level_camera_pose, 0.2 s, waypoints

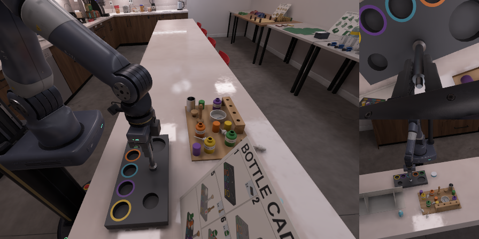R -110 379 319, 0 100 0, 9 0 100, 15. Base. Camera 508, -3 63 77, 100 4 0
R473595330500600500509500600015 B500500500

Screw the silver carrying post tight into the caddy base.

R473595330500600500510500600000
